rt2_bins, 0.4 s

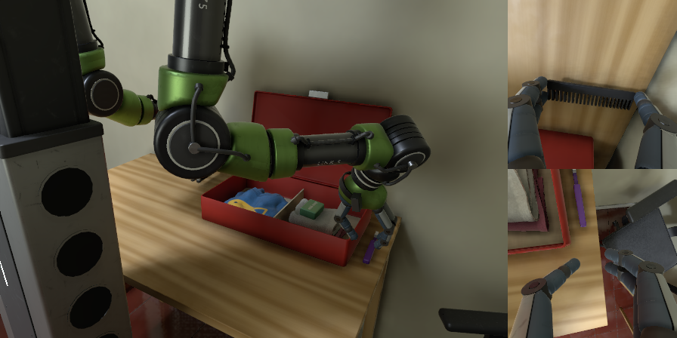R 351 -354 117, 25 -11 -96, 10 -99 14, 36, tips 0 -27 146, 12 26 147, -12 26 147. L 513 268 45, -1 3 -100, 97 25 0, 126, tips 0 71 145, 12 -71 147, -12 -73 146. Base. Camera -294 -544 527, 74 56 -39, 61 -79 2

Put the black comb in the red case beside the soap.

0 128 128 128 128 128 128 183 128 128 128 128 128 128 128 128 128 126 127 131 128 128 128 29 128 128 128 128 128 128 128 128 128 128 128 128
